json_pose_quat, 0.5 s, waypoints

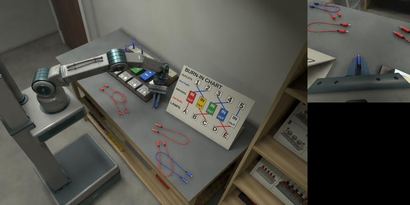R 525 -315 17, -60 -39 -70, -53 85 0, 11. Base. Camera -138 -1042 1164, 44 49 -75, 74 -67 -1
{"arm": {"position": [0.525, -0.315, 0.017], "rotation": [0.373, 0.255, -0.885, 0.110], "gripper": 0.011}, "base": [0.000, 0.000, 0.000]}

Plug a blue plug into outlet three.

{"arm": {"position": [0.552, -0.281, 0.083], "rotation": [0.272, 0.266, -0.921, 0.082], "gripper": 0.000}, "base": [0.000, 0.000, -0.001]}
